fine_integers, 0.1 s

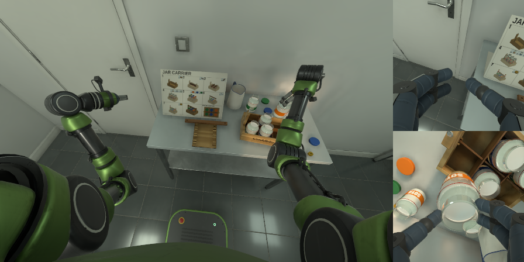R 733 -435 231, 19 4 -98, -53 85 -7, 42, tips 0 -29 144, 12 30 146, -12 30 146. L 562 417 331, 74 20 -64, 26 -97 0, 18, tips 0 18 145, 12 -17 147, -12 -17 147. Base. Head 6 55. Camera 107 7 788, 56 6 -83, 10 -99 0
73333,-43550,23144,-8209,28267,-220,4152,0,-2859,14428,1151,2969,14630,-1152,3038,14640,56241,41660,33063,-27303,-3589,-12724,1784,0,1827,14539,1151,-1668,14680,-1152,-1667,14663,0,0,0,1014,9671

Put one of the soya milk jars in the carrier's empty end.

70545,-45268,20251,-7854,28929,544,2692,0,353,13051,1151,75,13632,-1151,138,13639,56216,41687,33067,-27310,-3605,-12733,1784,0,1832,14535,1151,-1668,14676,-1152,-1658,14660,-5,11,6,1014,9671
